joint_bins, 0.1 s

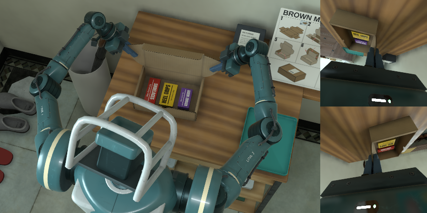R joints 73 25 -62 51 103 -85 -73, 603 -127 153, -6 64 -77, -100 -6 3, 2. L joints 66 35 -53 63 99 -85 -66, 586 178 156, 1 -64 -77, 100 5 -2, 2. Torso joints 333. Base. Camera -292 -230 1613, 42 15 -89, 28 -96 -3

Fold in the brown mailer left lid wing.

125 138 125 148 127 142 149 0 122 136 129 146 124 139 148 0 128 128 128 128
